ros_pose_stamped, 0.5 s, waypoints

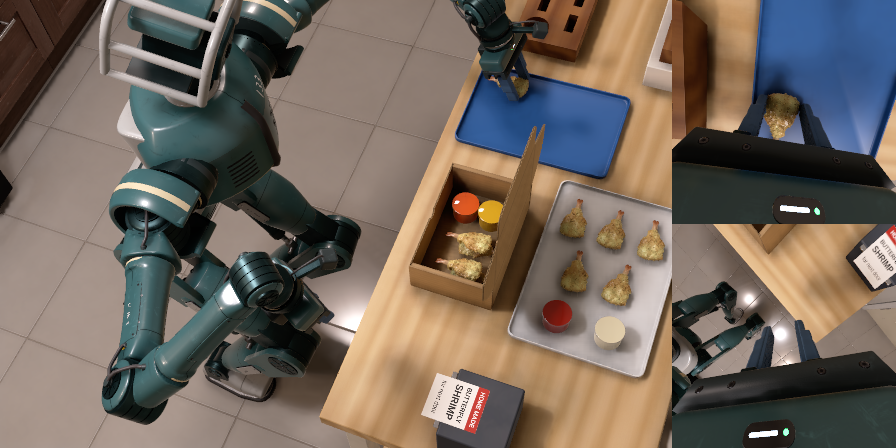R 375 -298 208, 19 32 -93, 86 -51 -1, 30. L 518 362 20, 36 -2 -93, -10 -100 -1, 46. Base. Camera 781 -859 1563, -27 45 -85, 93 36 -11
right_pose: {position: {x: 0.3755, y: -0.2979, z: 0.2083}, orientation: {x: -0.854, y: -0.484, z: -0.163, w: 0.096}}
right_gripper: {position: 0.0304}
left_pose: {position: {x: 0.5182, y: 0.3619, z: 0.0205}, orientation: {x: 0.982, y: -0.048, z: 0.182, w: 0.003}}
left_gripper: {position: 0.0465}
base: {forward: 0.0000, left: 0.0000, turn_left: 0.000}

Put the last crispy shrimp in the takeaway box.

left_pose: {position: {x: 0.5183, y: 0.3620, z: 0.0204}, orientation: {x: 0.982, y: -0.048, z: 0.182, w: 0.004}}
left_gripper: {position: 0.0385}
